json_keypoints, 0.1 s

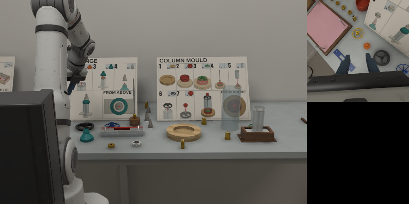R 604 78 1042, 26 45 -85, 69 -71 -16, 40. Base. Camera -706 -222 1405, 95 -4 -30, -5 -100 -1
{"arm": {"points": [572.7, 24.1, 1144.9, 583.3, 99.3, 1047.2, 625.0, 56.6, 1037.6]}, "base": [0.0, 0.0, 0.000]}

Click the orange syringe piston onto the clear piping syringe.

{"arm": {"points": [593.8, 55.4, 1105.7, 612.2, 119.0, 1001.2, 648.8, 71.1, 996.0]}}
